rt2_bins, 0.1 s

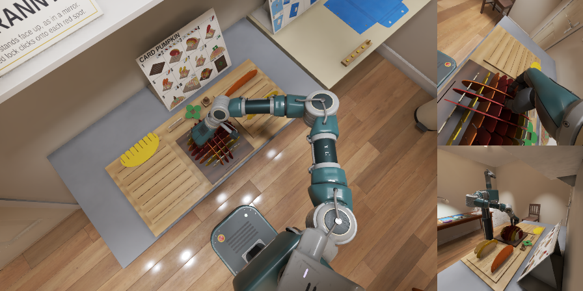R 520 -123 131, -1 -8 -100, 7 99 -8, 7, tips 15 32 125, 15 63 125, 7 44 73, -10 42 63, -22 40 57. Base. Camera 272 34 1082, 20 -19 -96, -65 -76 1

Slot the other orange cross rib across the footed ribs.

0 129 127 136 128 128 127 241 128 128 128 128 128 128 128 128 128 128 128 129 128 128 128 128 128 128
